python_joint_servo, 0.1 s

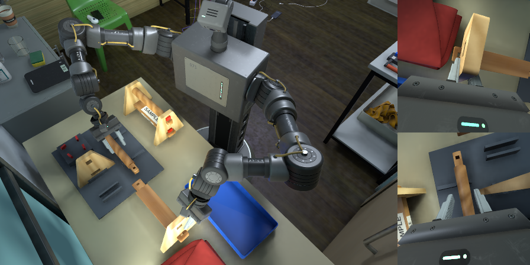R joints 113 42 -116 112 -44 16 -94, 523 -170 886, 10 49 -87, 98 -19 0, 47. L joints 113 40 -109 109 -65 -10 -33, 610 255 912, 49 -9 -87, -19 -98 -1, 18. Torso joints 594. Base. Camera 810 467 1880, -45 -34 -83, -60 80 0
right.servo_j([1.978, 0.738, -2.019, 1.960, -0.771, 0.280, -1.637])
right.gripper.move(0.047)
left.servo_j([1.977, 0.700, -1.899, 1.908, -1.135, -0.173, -0.570])
left.gripper.move(0.018)
torso.move(0.594)
base.move(0.000, 0.000, 0.000)

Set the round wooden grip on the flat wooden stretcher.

right.servo_j([1.958, 0.738, -2.023, 1.961, -0.762, 0.261, -1.646])
left.servo_j([1.977, 0.704, -1.897, 1.911, -1.131, -0.174, -0.569])
left.gripper.move(0.001)
